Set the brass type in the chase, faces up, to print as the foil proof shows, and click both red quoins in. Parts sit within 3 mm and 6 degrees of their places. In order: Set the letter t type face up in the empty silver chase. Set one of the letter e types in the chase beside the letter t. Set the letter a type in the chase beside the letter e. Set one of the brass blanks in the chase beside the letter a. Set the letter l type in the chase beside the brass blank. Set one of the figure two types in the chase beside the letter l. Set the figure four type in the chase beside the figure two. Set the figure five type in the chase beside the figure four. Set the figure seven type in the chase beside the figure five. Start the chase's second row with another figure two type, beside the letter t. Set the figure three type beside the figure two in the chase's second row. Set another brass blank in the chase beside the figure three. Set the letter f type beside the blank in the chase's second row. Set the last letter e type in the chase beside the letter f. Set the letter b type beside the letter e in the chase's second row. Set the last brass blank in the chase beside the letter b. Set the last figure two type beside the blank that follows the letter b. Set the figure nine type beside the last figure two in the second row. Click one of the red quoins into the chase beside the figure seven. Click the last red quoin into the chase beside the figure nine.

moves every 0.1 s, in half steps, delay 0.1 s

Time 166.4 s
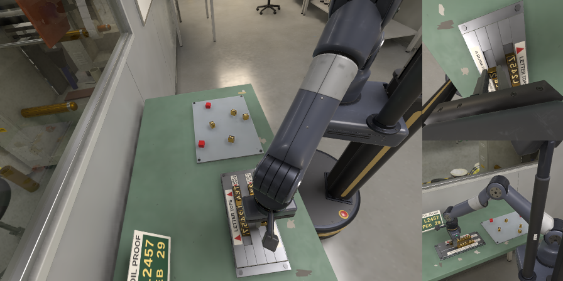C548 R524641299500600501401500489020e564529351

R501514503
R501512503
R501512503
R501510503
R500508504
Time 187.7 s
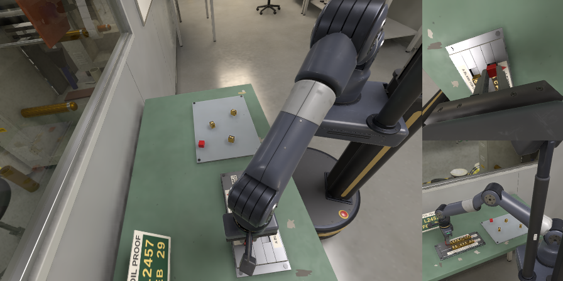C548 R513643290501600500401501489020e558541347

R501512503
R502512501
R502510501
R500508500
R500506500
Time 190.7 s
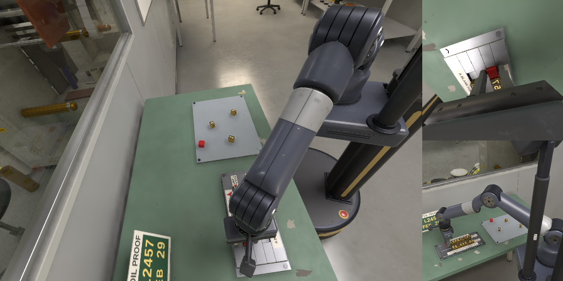C548 R513647290500600500401500489030e558543346

R501486503
R501476503
R499468506
R494468522500502500500
R486472540500504500500
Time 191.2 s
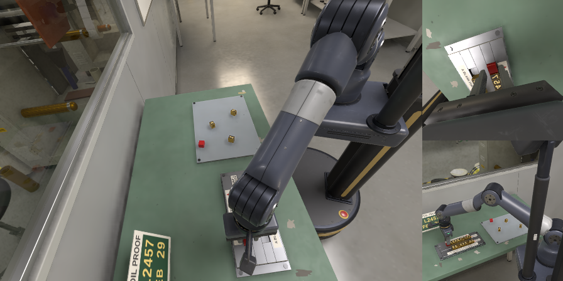C548 R512642291500600500401500489030e559541347

R476482568500506500500
R467492592500508500500
R460496607500510500500
R457498612500510500500
R455500618500510500500
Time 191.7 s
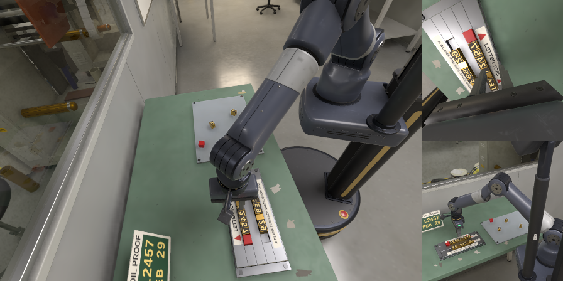C548 R504639313500600500400500496030e555531358

R455500618502510501500
R457498614502510501500
R456498616500510500500
R455498618500512500500
R458500615502512501500
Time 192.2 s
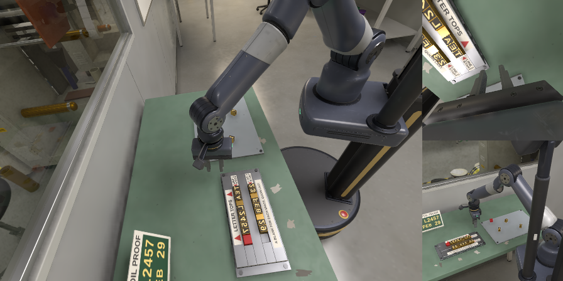C548 R491639344500600500400500506030e548524375

R458502615502510501500
R459504609500508500500
R464506593500508500500
R475508570502506501500
R485508544502504501500
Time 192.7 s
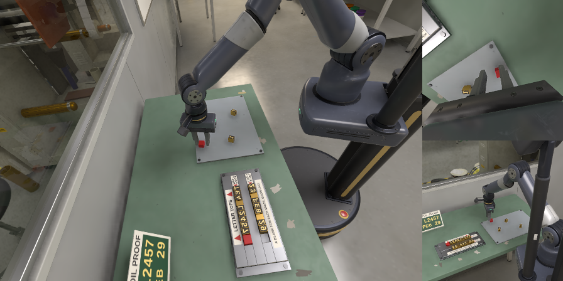C548 R481640372500600500401500515030e542524390

R493508521
R498504508
hold
R502498501
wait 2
R502508501
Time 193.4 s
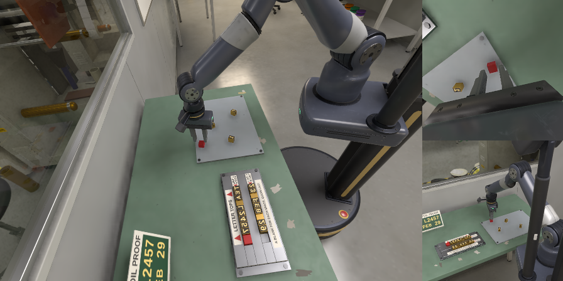C548 R479642377500600500401500516030e540525393

R502516501
R502520501
R504518502
R504514502
R502508501
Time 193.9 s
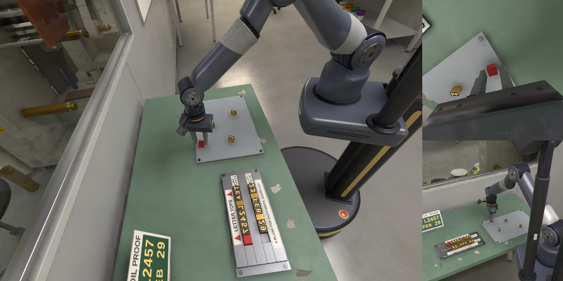C548 R479646377500600500401500516030e538528392

hold
hold
R502498501500500500470
hold
hold
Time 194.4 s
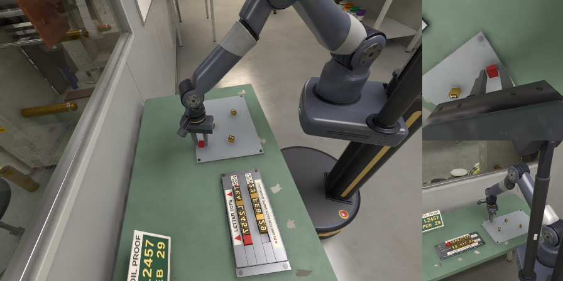C548 R479647377500600500401500516021e537528392

hold
hold
hold
R502490501
R502482501
R502470501
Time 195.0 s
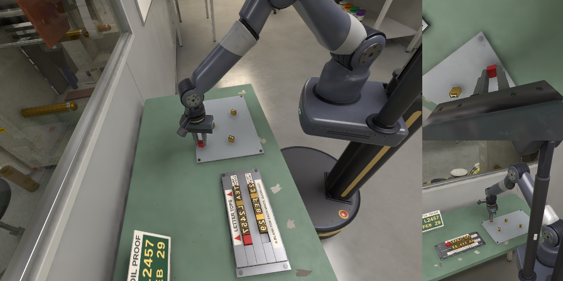C548 R479646377500600500401500516020e538528392

R506462496
R515460482
R523466464500496500500
R537476438500494500500
R549488412500492500500
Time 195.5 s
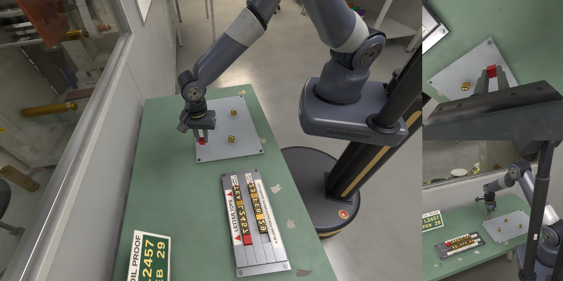C548 R483637368500600500401500514020e544522389

R557496399500490500500
R563498390498490499500
R565498387498490499500
R563498386500490500500
R562498388500490500500
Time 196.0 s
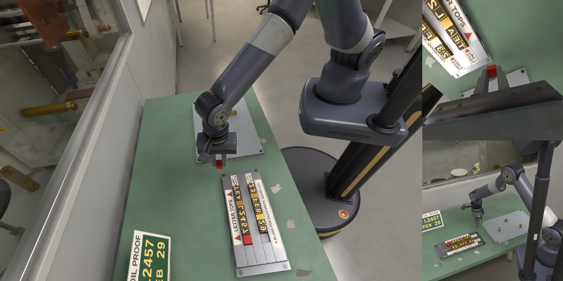C548 R498637342500600501400500505020e551521377

R563498386498488499500
R562498388498488499500
R561498390498490499500
R561500390498490499500
R559504395499490502500
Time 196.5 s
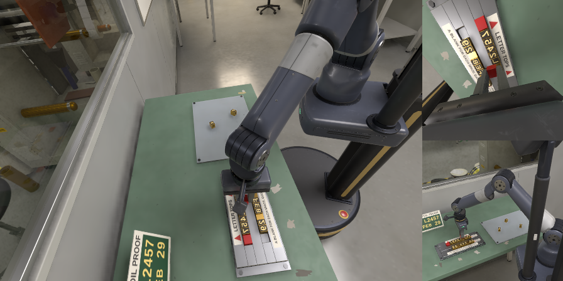C548 R514637310500600501400500495020e559524360

R549508412500492500500
R538510432498494499500
R523510460498496499500
R513508482
R504506495
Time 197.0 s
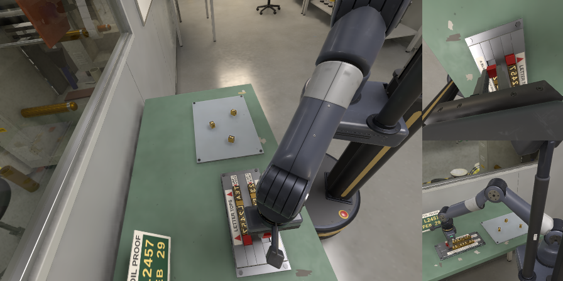C548 R525639291500600501401500489020e565532349

hold
R499500502
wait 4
R501498503
R500498504
hold
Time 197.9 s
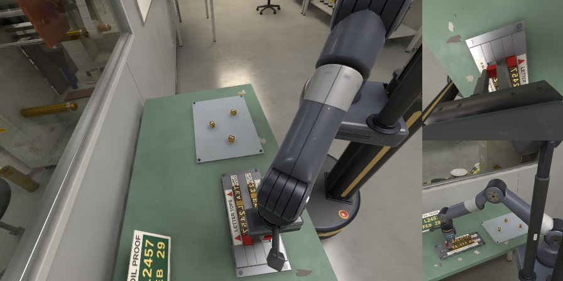C548 R525640291500600501401500489020e565532348

hold
hold
R502506501
R502514501
R500518500
R499518502
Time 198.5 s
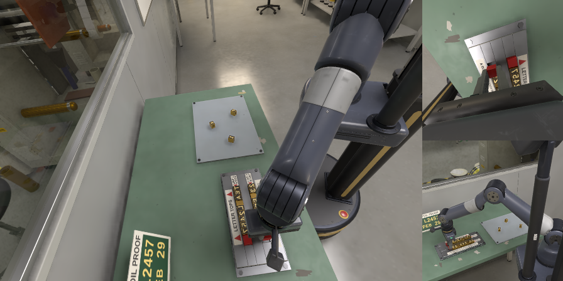C548 R525642291500600501401500489020e565533348

R501516503
R501512503
R502510501
R500510500
R500514500
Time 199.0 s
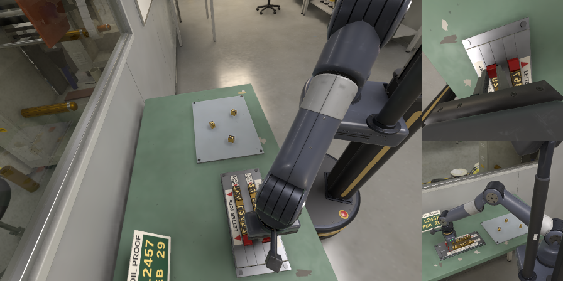C548 R525647291500600501401500489020e564536346

R502508501
R501508503
R501510503
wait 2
R501518503
R501524503
R501530503
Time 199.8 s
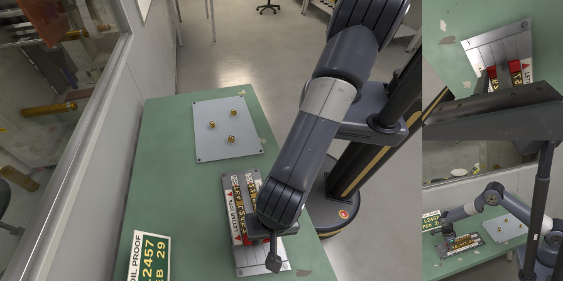C548 R525647291500600500401500489020e564537346

R501536503
R500538504
R500540504
hold
hold
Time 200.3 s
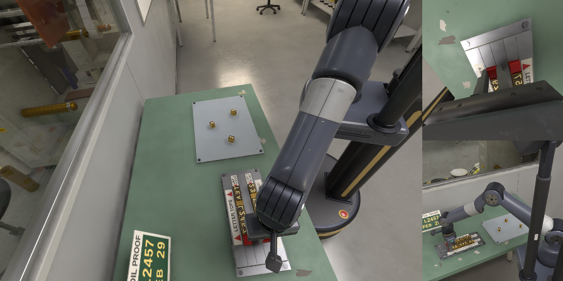C548 R525648291500600500401500489020e563537346

R501524503
R501510503
R499502502
R499496502
R499494502
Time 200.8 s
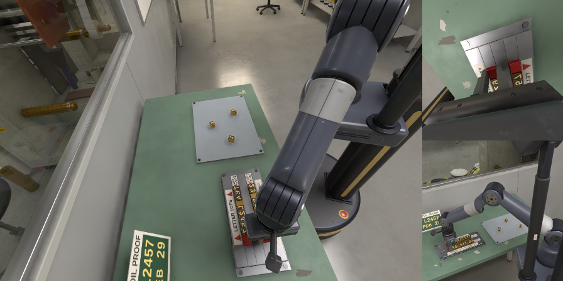C548 R525648291500600500401500489020e564537346

hold
hold
R499496502502500501510
R501498503
hold
R501498503500500500500
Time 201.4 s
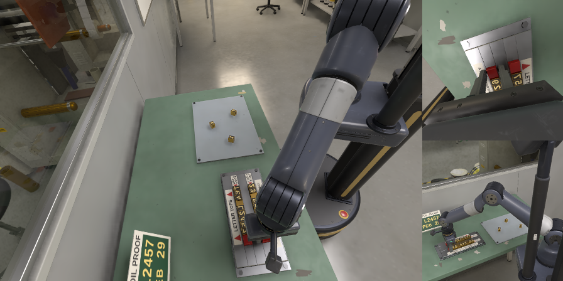C548 R525648291500600501401500489030e564536346

R502490501
R501480503
R501464503
R501448503
R504438506
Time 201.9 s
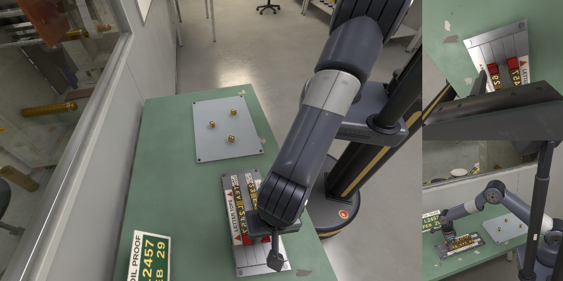C548 R525640291500600500401500489030e565532348

R509434513500500500530
R522436530
R533444548
R544458566
R552474574
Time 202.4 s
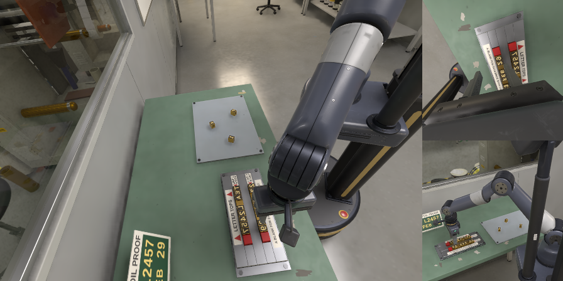C548 R531625301499600500401500489060e572517358

R549488571
R539496555
R525500538
R513500519
R506498507
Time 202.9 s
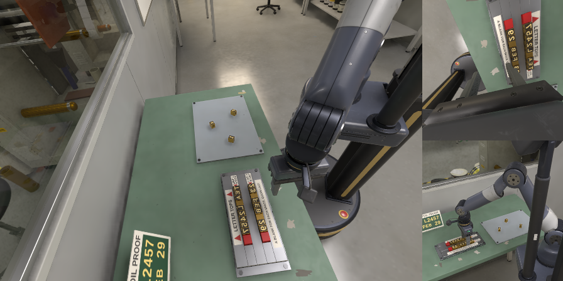C548 R540624313499600500401499489060e578509366

hold
hold
R499500502
hold
hold
hold
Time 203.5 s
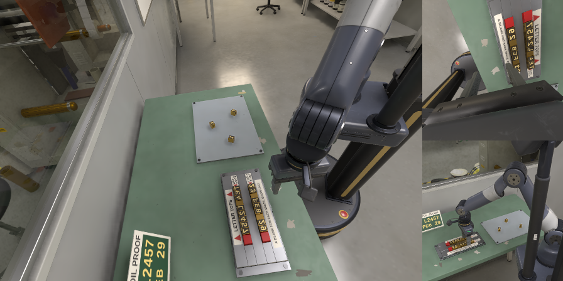C548 R540623313500600501401500489060e578508366

hold
hold
hold
hold
hold
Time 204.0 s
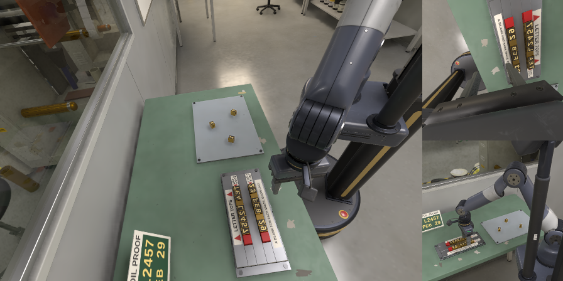C548 R540624313500600501401500489060e578508366

done
